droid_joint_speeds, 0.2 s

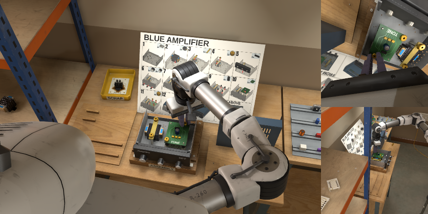R joints 64 97 -95 107 -84 83 7, 719 -93 89, 0 0 -100, -58 82 0, 13. Torso joints 676. Base. Camera 75 -190 961, 61 17 -77, 21 -98 -4

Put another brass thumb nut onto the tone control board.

[-0.02, 0.05, -0.04, 0.01, 0.01, -0.03, 2.25, 0.94, -0.001, 0.000, 0.000, 0.00]
